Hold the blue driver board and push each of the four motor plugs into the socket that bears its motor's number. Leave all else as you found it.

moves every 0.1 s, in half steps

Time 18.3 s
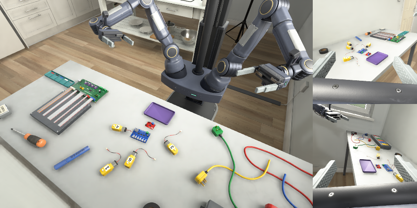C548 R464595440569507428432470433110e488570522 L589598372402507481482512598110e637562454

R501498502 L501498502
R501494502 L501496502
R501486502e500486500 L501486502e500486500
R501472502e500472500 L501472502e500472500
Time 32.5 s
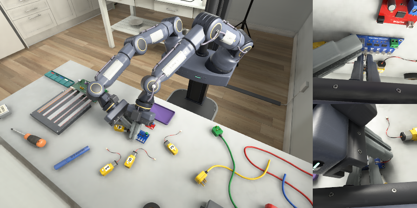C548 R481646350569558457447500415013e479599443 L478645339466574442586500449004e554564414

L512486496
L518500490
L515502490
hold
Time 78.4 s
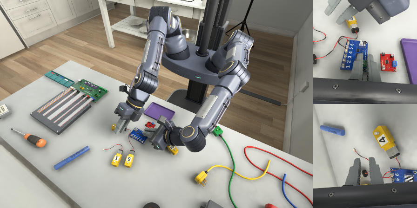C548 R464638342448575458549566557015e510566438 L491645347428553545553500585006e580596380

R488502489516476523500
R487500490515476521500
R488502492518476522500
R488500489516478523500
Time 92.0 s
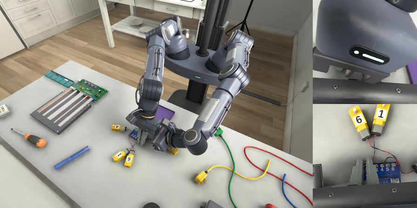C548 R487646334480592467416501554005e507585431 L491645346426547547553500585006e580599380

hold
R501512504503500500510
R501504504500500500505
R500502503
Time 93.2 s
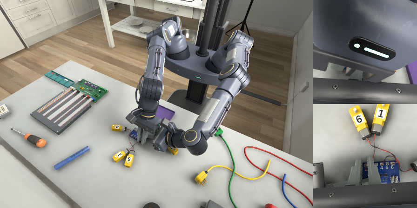C548 R488644335480593468416500554009e507585431 L491645346426547547553500585006e581599380

hold
R500500503500500500497
hold
hold
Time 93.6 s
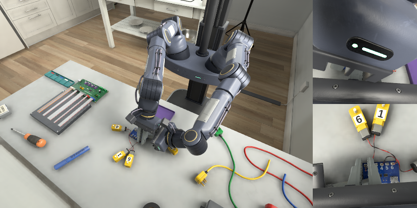C548 R487644334480593469416500554009e508586431 L491645346426547547553500585006e581599380

hold
hold
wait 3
R500500503
R497504503
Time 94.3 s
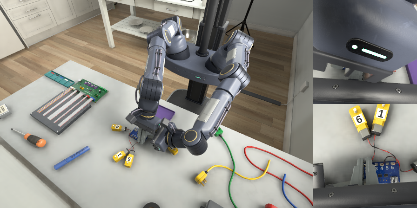C548 R487645334480593469416500554003e508586431 L491645346426547547553500585006e581599380

R498508504
R501510504
R501514504
R499516506
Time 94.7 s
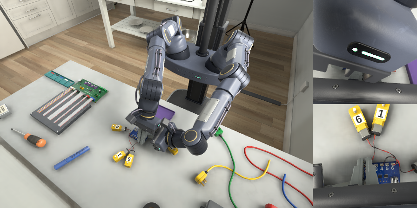C548 R487645334480592468416500554003e507585431 L491645346426547547553500585006e581599380

R499518506
hold
hold
R501506504500500500507 L504510505500500497507
R500496503 L503506503
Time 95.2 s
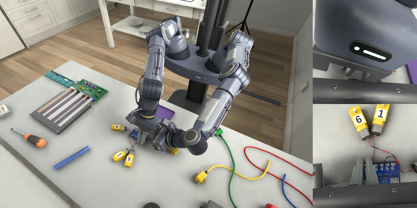C548 R487645334480592467416501554003e507584431 L491645346425547547553499585006e581599380

R494486502 L503504503499500498500
R490476503499502498500 L501500504
R486472509496508488500 L501498504500500500500
R483472517493516475500 L501496504
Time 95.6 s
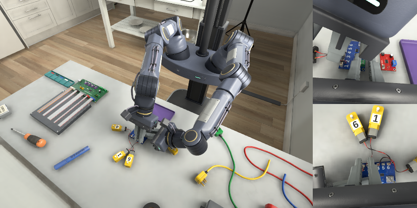C548 R485641335484593467418506557010e505583432 L491645346426547547553499585013e581599380

R481474528492522468500 L501492504
R480474539495522468500 L503486503
R481476549496522467500 L515478496
R480480552496522467500 L527472489498500501500
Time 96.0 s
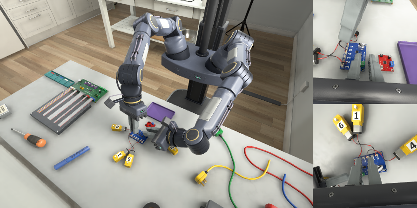C548 R480636343501593464433527569010e493574440 L493642345426547547553499585013e582597379

R482484554496522467500 L536472481494500502500
R485488551498522466500 L539474481487502503500
R487492539498522466500 L531482488477504503500
R493494526501524466500 L522490495469504507500
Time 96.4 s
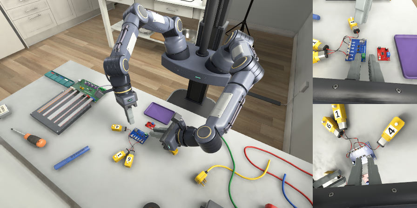C548 R477634352517590461454543578010e482568451 L499637342425551542555511583013e589590378

R497498515506536469500 L517494499464506506500
R501500507511552473500 L520496499464508506500
R501500502518570468500 L520496502463510505500
R501498502519584464500 L520498502464508503500
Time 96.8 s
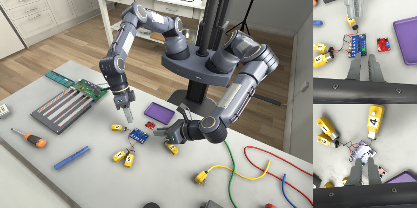C548 R477634353521590461501540592010e480568452 L503637342425558532558535573013e596579379

R500498503520590461500 L518498503466510502500
R500498503521592460500 L518498503464510501500
R501498502521590460500 L518500503464512501500
R501500502521590460500 L518500503466512499500
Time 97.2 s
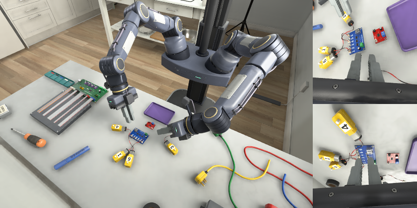C548 R477634353521589461568515572010e483566451 L507637342427564522563553557013e602571380

R501498502521590460500 L518500506466514497500
R500498503521592460500 L518498506466514497500
R500498503521592460500 L518500506468516495500
R501498502521590460500 L519500505467516494500e513482507
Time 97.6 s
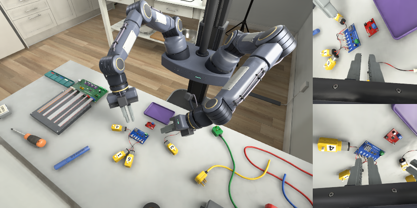C548 R477634353521589460598483513010e486564450 L511637342431571513570562535013e605565383

R501500502521590460500 L518500506468518492500e510480510
R500500503521592460500 L519500508470518491500e504478512
R501498504521590460500 L519500508470518488500
R501498504521592460500 L519502508470520488500
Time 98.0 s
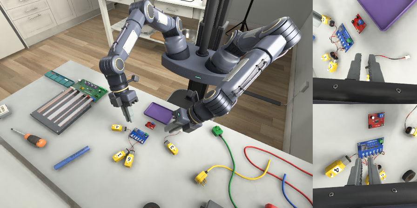C548 R477634353521589461574459447010e489563449 L515637343437577505577562510013e607560386

R501498502521592460500 L518500506471522487500
R501500502522588461500 L519500505473522486500
R500500503519578466500 L519500508476522483500
R501498502513562471500 L516502507478522482500
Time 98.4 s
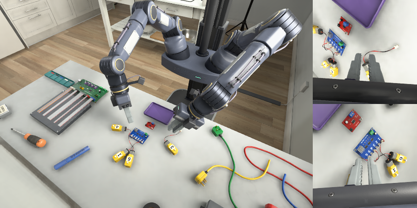C548 R477634353521590461524457413010e492562447 L518638344445583500583555489013e606555389

R501500502509544470500 L518502509478524482500
R500506503505528468500 L519502508480524482500
R500510503503522466500 L518500506482524481500
R504510502503520466500 L518500506484524480500
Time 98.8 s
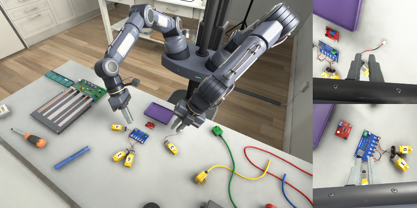C548 R477635353533585459487461409010e489566447 L522639346458591495585538463013e604552392

R506512501506518467500 L518502509485526479500
R504514499506518467500 L518504506487526477500
R504516499508518465500 L516504507488528476500
R506514501508518465500 L516506507491528476500
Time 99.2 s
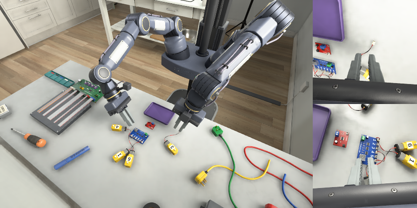C548 R478639352548577458467472410010e484574446 L526640347472596494580520444013e600550394

R506514501508516465500 L516508507491528476500
R504512502509516464500 L515510506493526475500
R504510502511516466500 L508512506497526477500
R504508502512514467500 L504514505498522478500
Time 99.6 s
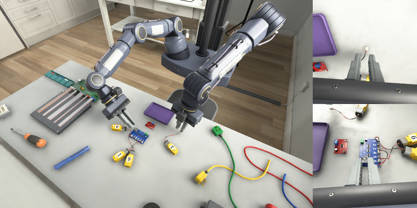C548 R479641352560568457452487413010e480584445 L528642348486599494571506430013e594552394

R504506502509510472500 L501514502499516486500
R504502502506508482500 L501512502501510492500
R504498502504504489500 L501506502
R503498503 L501502502499500498500
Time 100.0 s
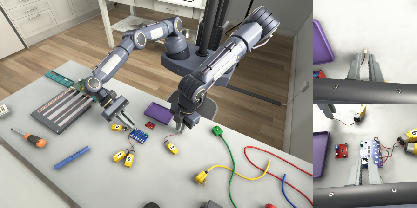C548 R479642352567560457446500416010e478591444 L528645348493600495565501424013e591554393

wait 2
L501498502
hold
R504498502
hold
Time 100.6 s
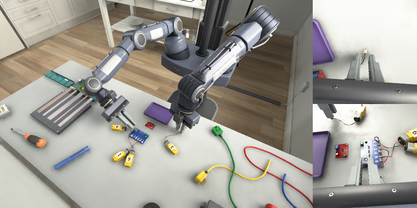C548 R479642352567560457446500416010e478592444 L528645348493600494566500425013e590554394

R504498502
hold
L500498500
hold
R503500503500502500511 L501500502
